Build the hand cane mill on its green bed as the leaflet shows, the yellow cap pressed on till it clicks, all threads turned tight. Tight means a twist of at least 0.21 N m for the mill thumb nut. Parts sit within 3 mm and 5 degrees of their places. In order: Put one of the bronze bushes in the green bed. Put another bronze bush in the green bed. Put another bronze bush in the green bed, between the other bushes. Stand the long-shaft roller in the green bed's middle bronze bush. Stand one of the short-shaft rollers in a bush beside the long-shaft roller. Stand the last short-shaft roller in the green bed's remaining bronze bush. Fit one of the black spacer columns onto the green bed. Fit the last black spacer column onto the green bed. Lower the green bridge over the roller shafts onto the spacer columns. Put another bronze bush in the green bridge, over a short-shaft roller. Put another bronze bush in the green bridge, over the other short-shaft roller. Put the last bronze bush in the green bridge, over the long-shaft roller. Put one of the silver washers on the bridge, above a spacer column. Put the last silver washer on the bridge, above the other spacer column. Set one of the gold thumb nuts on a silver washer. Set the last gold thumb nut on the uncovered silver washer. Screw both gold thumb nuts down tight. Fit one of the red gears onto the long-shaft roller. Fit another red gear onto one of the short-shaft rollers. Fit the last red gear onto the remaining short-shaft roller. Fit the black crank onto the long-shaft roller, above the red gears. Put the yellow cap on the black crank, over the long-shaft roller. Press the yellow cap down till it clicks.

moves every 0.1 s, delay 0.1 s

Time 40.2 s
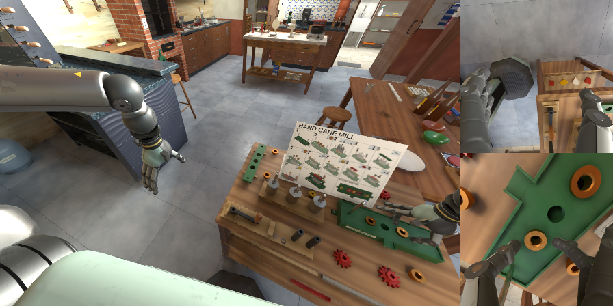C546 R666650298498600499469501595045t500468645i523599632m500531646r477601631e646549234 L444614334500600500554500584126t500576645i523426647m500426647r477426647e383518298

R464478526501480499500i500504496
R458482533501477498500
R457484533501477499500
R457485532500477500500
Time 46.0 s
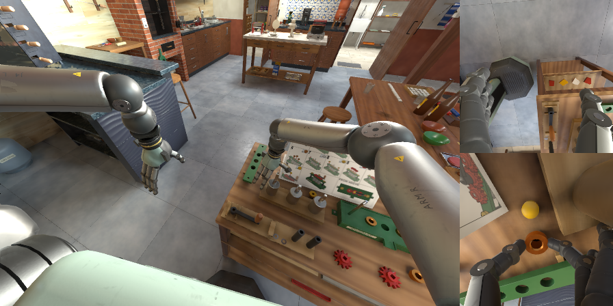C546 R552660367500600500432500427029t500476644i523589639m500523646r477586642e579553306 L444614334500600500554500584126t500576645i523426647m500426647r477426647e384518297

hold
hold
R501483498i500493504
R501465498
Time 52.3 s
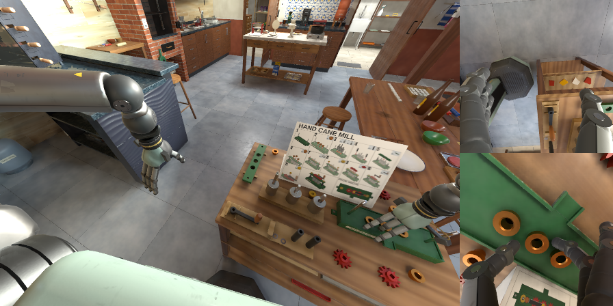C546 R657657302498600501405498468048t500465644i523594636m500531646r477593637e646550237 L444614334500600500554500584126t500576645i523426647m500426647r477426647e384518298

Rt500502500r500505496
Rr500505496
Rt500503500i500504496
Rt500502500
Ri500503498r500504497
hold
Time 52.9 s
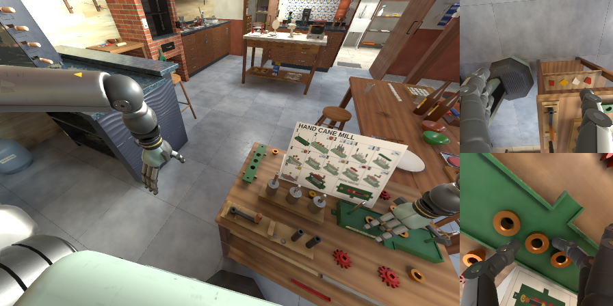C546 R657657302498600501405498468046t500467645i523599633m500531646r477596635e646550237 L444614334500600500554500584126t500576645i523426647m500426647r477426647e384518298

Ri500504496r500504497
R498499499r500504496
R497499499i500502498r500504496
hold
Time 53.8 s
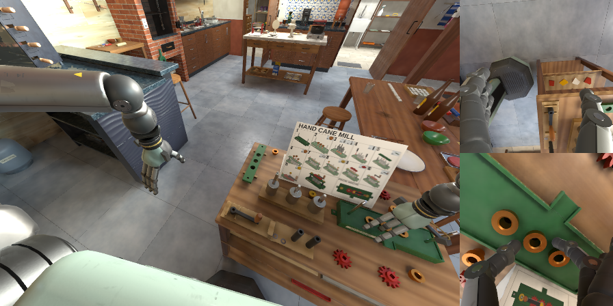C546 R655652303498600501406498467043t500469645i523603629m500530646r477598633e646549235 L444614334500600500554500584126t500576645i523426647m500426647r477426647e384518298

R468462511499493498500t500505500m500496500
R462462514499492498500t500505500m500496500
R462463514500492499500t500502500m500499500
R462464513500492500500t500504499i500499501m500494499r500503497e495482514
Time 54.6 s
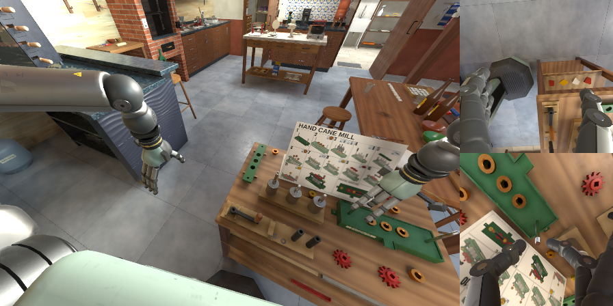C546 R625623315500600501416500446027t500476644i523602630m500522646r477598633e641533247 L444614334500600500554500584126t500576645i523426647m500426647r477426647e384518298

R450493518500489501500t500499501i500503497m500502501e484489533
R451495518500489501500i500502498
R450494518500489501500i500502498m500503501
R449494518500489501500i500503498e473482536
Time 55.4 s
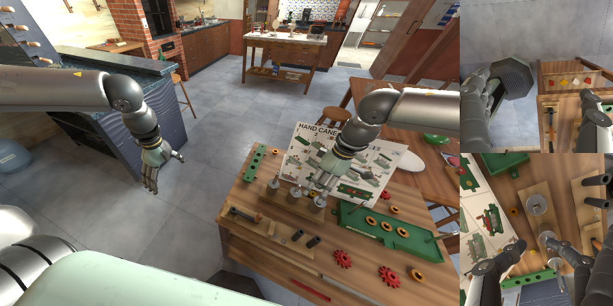C546 R581618331500600500438500421027t500477645i523600632m500522647r477602630e621522276 L444614334500600500554500584126t500576645i523426647m500426647r477426647e384518298

R451494518500489500500
R451494518500489500500
R453495517501489501500
R463501512501492501500
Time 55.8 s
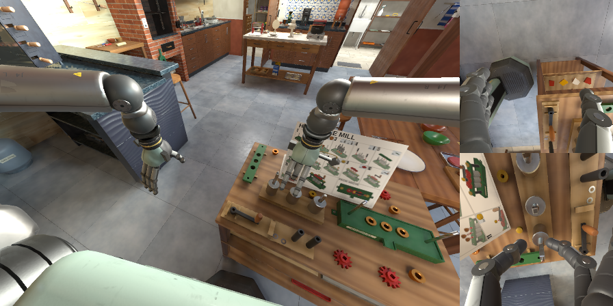C546 R560616340500600500452500412027t500477645i523602629m500522647r477602630e605520288 L444614334500600500554500584126t500576645i523426647m500426647r477426647e384518298

R478507507500495500500
R491506503
R498502500
hold
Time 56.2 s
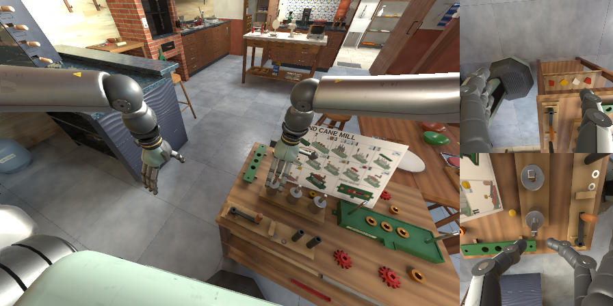C546 R551618343500600499458500409027t500477645i523602629m500522647r477602630e600522292 L444614334500600500554500584126t500576645i523426647m500426647r477426647e384518297

hold
hold
hold
R502499499
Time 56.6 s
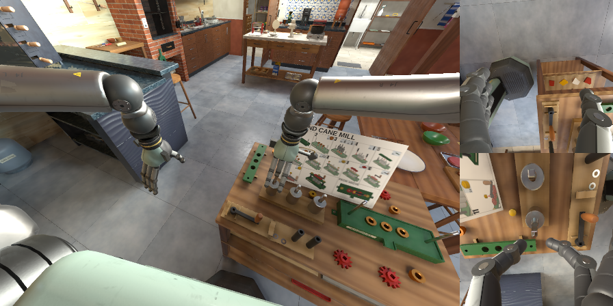C546 R551618343500600500458500409027t500477645i523602629m500522647r477602630e600522292 L444614334500600500554500584126t500576645i523426647m500426647r477426647e384518298

hold
hold
hold
hold
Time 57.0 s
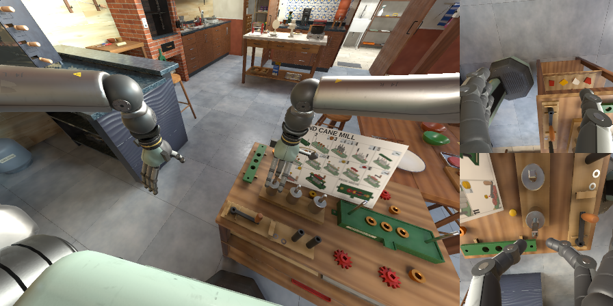C546 R551618343500600500458500409027t500477645i523602629m500522647r477602630e600522292 L444614334500600500554500584126t500576645i523426647m500426647r477426647e384518298

R503513499501503500500
R505527499501505500500e502513504
R504535498
R502535499
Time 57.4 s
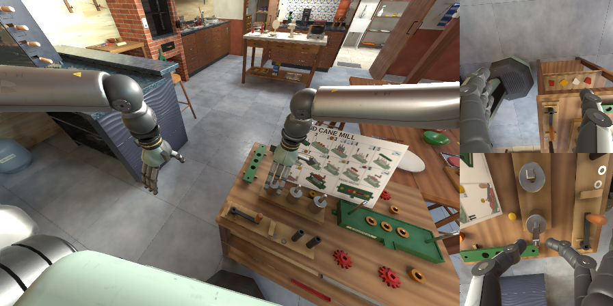C546 R552627343500600500454500411027t500477645i523602629m500522647r477602630e600526294 L444614334500600500554500584126t500576645i523426647m500426647r477426647e384518298

R501530499501501500500
R500521499
R500511498
hold
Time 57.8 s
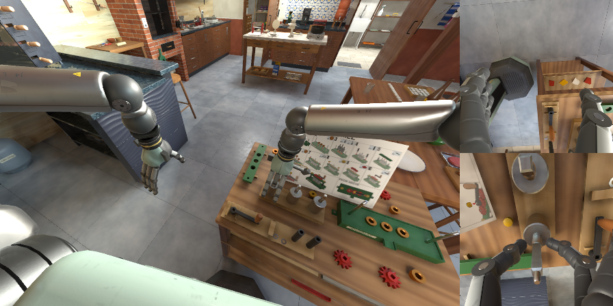C546 R552637343500600501453501412027t500477645i523602629m500522647r477602630e600532295 L444614334500600500554500584126t500576645i523426647m500426647r477426647e384518297

hold
Rt500502500m500498500
Rt500506500m500495500
Rt500509500m500492500
Rt500505500m500495500
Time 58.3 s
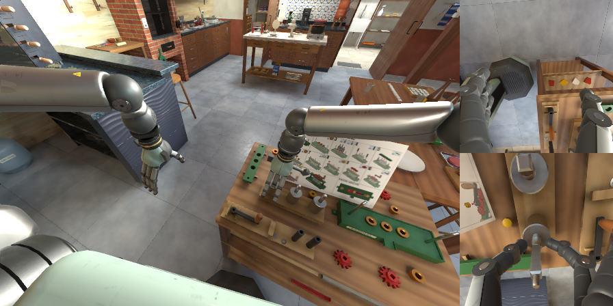C546 R552637343500600501453501412024t500478645i523602629m500520647r477602630e600533296 L444614334500600500554500584126t500576645i523426647m500426647r477426647e384518297

Rt500506500m500495500
Rt500505500m500495500
Rt500516493i500498502m500477489r500499500
Rt500527484i500494505m500461474r500496503
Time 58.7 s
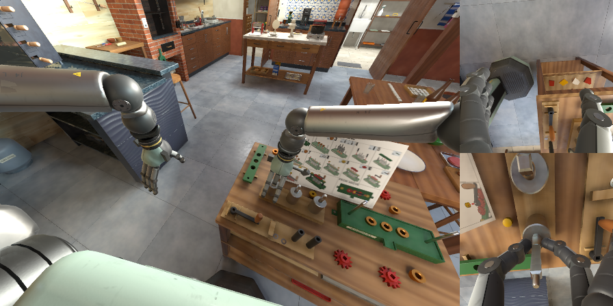C546 R552637343500600501453501412012t500485646i523602629m500514647r477602630e600533296 L444614334500600500554500584126t500576645i523426647m500426647r477426647e384518297

Rt500529482m500459471r500493505
Rt500526485i500494505m500463476r500494505
Rt500525486i500494505r500496503
Rt500526485i500493505m500461474
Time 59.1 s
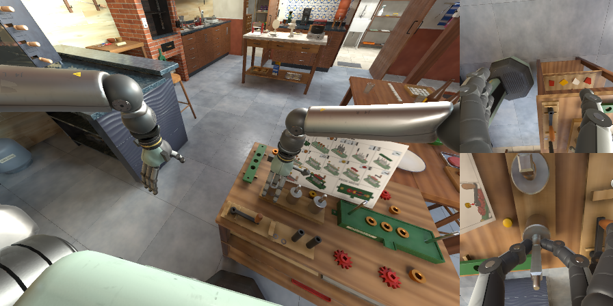C546 R552638343500600501453501412008t500486644i523596635m500513646r477591639e600533295 L444614334500600500554500584126t500576645i523426647m500426647r477426647e384518297

Ri500493505r500499501
R500496498i500494504r500499501
R501484498i500494504
R503469499500499500500
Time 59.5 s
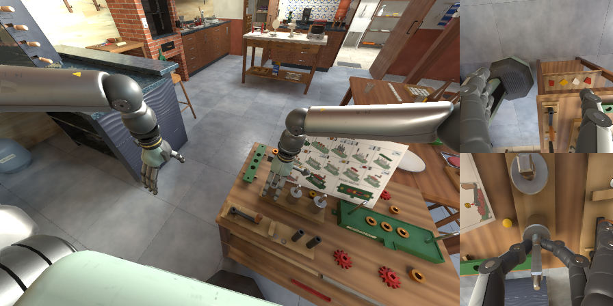C546 R552637342500600500453501412008t500486644i523588640m500513646r477590640e600532295 L444614334500600500554500584126t500576645i523426647m500426647r477426647e384518297

R511457502500496500500
R521450503500492500500
R527450503501490500500e510472483
R529453503501489500500e508473483
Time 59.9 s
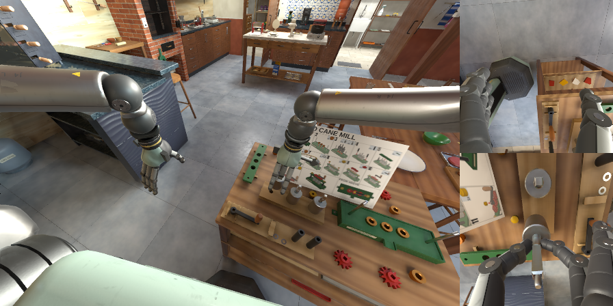C546 R558620344500600500461500408008t500486644i523585642m500513646r477589640e605521288 L444614334500600500554500584126t500576645i523426647m500426647r477426647e384518297

R528457503500490500500m500462474e505477485
R526457504500490500500e502478486
R522463503500491500500e500482489
R516472501500494500500e499488493
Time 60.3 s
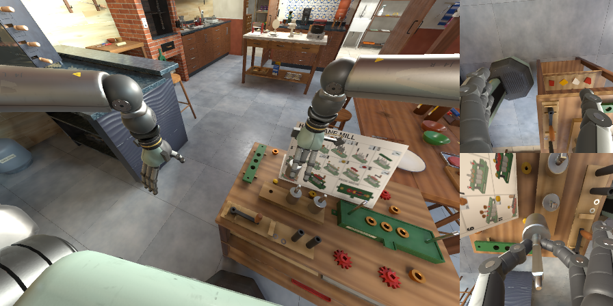C546 R569604345500600501474500403008t500486644i523585643m500513646r477589640e607514283 L444614334500600500554500584126t500576645i523426647m500426647r477426647e384518297

R508484500e498494498
R502492499501499499500e497497501
Re497499502
R500496498500500500500
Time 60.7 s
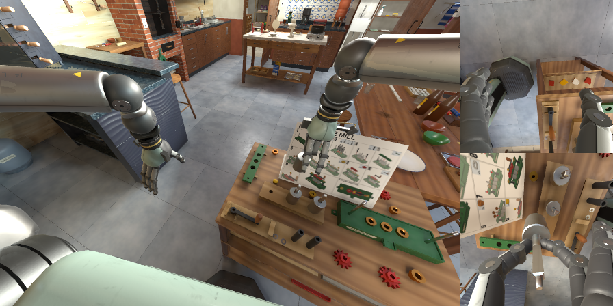C546 R573598346500600501480501402008t500486644i523585643m500513646r477589640e607510281 L444614334500600500554500584126t500576645i523426647m500426647r477426647e384518297

R500496498
hold
hold
hold
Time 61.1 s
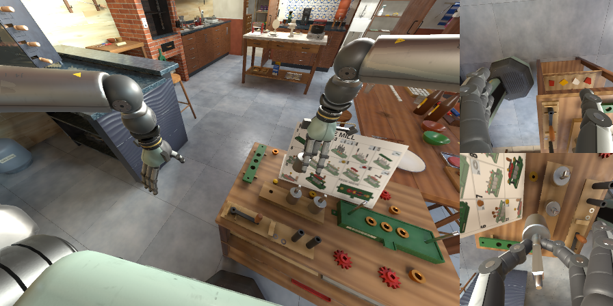C546 R573598346500600500479500402008t500486644i523585643m500513646r477589640e607510281 L444614334500600500554500584126t500576645i523426647m500426647r477426647e384518297

hold
hold
R500496498
hold
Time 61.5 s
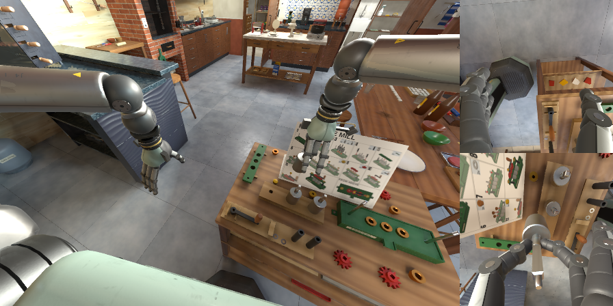C546 R573598346500600500479500402008t500486644i523585643m500513646r477589640e607510281 L444614334500600500554500584126t500576645i523426647m500426647r477426647e384518297

hold
R500496498 B500499496
B500494485
B499488469
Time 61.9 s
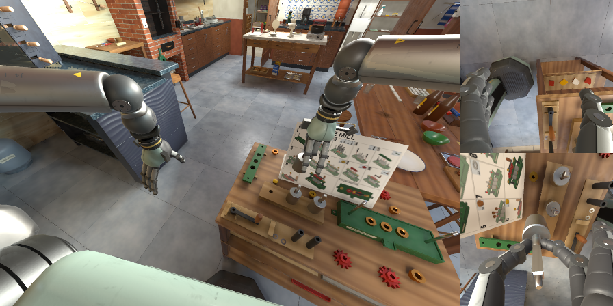C546 R573598346500600500479500402008t500486644i523585643m500513646r477589640e609510280 L444614334500600500554500584126t500576645i523426647m500426647r477426647e386518298

B499483454
B498478442
B498475434
B498474432
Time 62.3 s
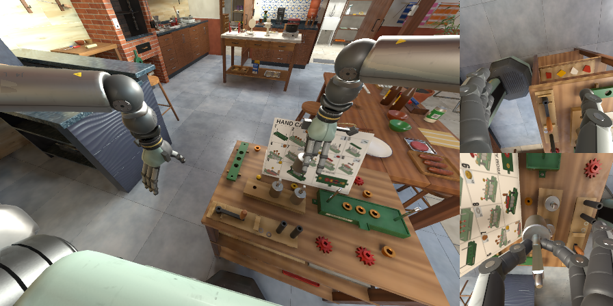C546 R574598346500600500479500402008t500486644i523585643m500513646r477589640e611511277 L444614334500600500554500584126t500576645i523426647m500426647r477426647e388518299

B498475432
B498477438
B498481447
B499486462
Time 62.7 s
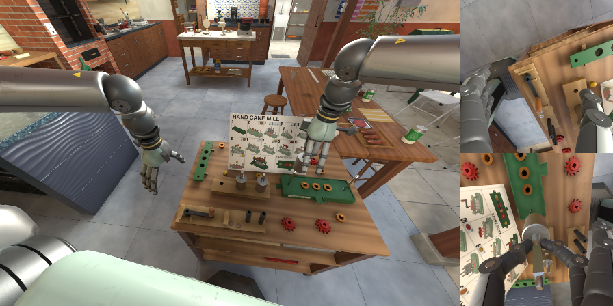C546 R573598346500600500479500402008t500486644i523585643m500513646r477589640e608510279 L443614334500600500554500584126t500576645i523426647m500426647r477426647e385518299

B499491475
hold
hold
hold
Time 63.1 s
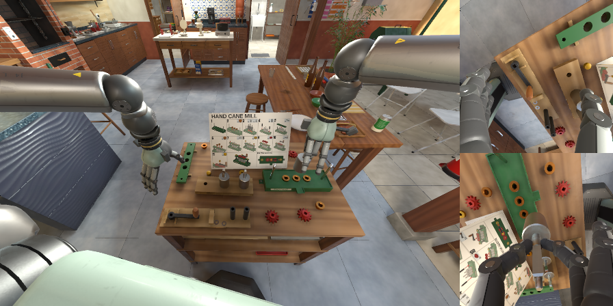C546 R573598346500600500480500402008t500486644i523585643m500513646r477589640e606511281 L443614334500600500554500584126t500576645i523426647m500426647r477426647e382518297

hold
hold
hold
hold
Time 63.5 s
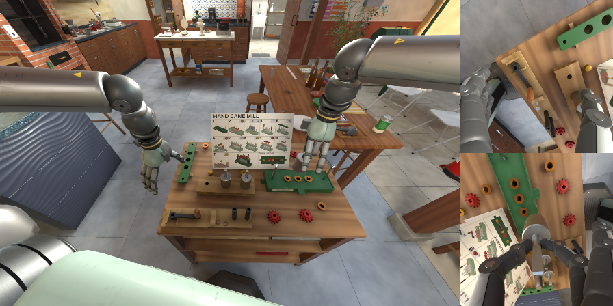C546 R573598346500600500479500402008t500486644i523585643m500513646r477589640e607511281 L444614334500600500554500584126t500576645i523426647m500426647r477426647e384518297

hold
hold
R505507499500498500500
R512519500500496500500
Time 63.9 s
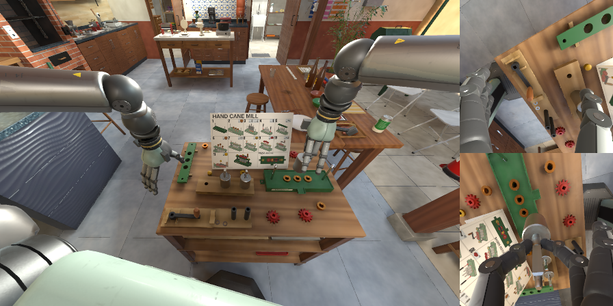C546 R573599346500600500480500402008t500486644i523585643m500513646r477589640e608511281 L444614334500600500554500584126t500576645i523426647m500426647r477426647e384518297

R517530501500494500500
R520534502501493500500
R520535502501493500500
R518532502501493501500
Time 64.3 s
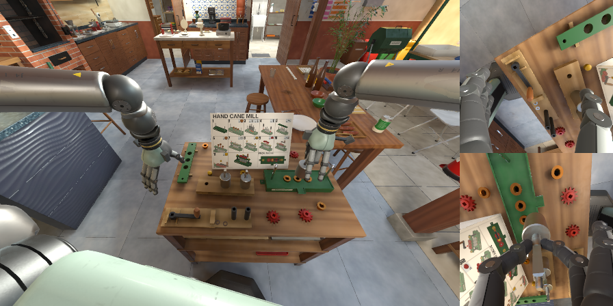C546 R580612347500600500488500401008t500486644i523585643m500513646r477589640e611517282 L444614334500600500554500584126t500576645i523426647m500426647r477426647e384518297

R515526501500494501500
R511518500500496500500
R505506499
hold
